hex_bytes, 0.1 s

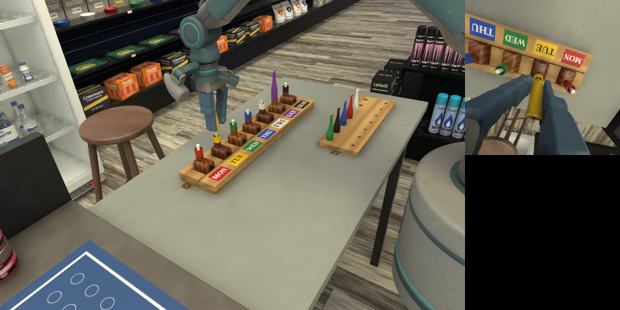R -89 437 819, 0 100 -2, -60 -2 -80, 19. Base. Camera 559, -4 55 84, 100 8 0

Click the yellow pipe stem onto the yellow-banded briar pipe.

7FC800827800800800FFF800800800
